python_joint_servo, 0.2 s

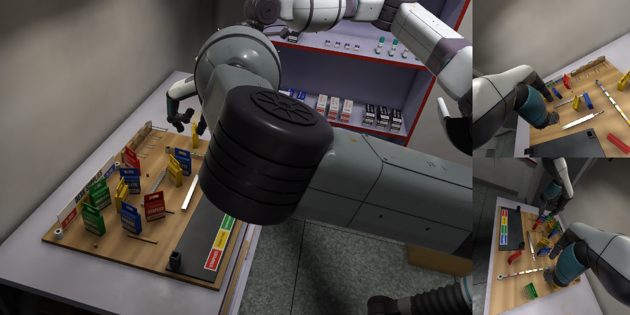R joints 138 66 -106 104 111 -55 -22, 714 -285 249, 0 0 -100, 57 82 0, 16, tips 21 33 153, 23 83 155, 9 55 93. L joints 136 21 -102 101 68 -80 91, 759 -78 247, -1 0 -100, -99 -13 1, 15, tips 22 -33 153, 23 -83 155, 9 -54 93. Torso joints 419. Base. Camera 482 660 756, 16 -78 -60, -96 -26 8
right.servo_j([2.413, 1.148, -1.851, 1.823, 1.941, -0.957, -0.377])
right.gripper.move(0.016)
right.move_thumb(0.021, 0.033, 0.153)
right.move_index(0.023, 0.083, 0.155)
right.move_middle(0.009, 0.055, 0.093)
left.servo_j([2.372, 0.363, -1.785, 1.768, 1.188, -1.396, 1.589])
left.gripper.move(0.015)
left.move_thumb(0.022, -0.033, 0.153)
left.move_index(0.023, -0.083, 0.155)
left.move_middle(0.009, -0.054, 0.093)
torso.move(0.419)
base.move(0.000, 0.000, 0.000)

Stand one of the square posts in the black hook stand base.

right.move_thumb(0.022, 0.032, 0.153)
left.servo_j([2.425, 0.346, -1.858, 1.773, 1.223, -1.361, 1.651])
left.move_middle(0.008, -0.054, 0.093)
